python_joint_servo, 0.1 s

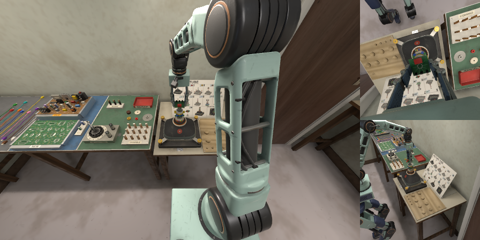R joints -14 25 2 92 -1 64 16, 522 138 302, 0 0 -100, -1 100 0, 54. Torso joints 327. Base. Camera -2 135 752, 66 0 -75, 0 -100 0
arm.servo_j([-0.245, 0.431, 0.040, 1.598, -0.023, 1.111, 0.279])
arm.gripper.move(0.054)
torso.move(0.327)
base.move(0.000, 0.000, 0.000)

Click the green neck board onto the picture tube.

arm.servo_j([-0.245, 0.439, 0.040, 1.610, -0.023, 1.091, 0.279])
arm.gripper.move(0.045)
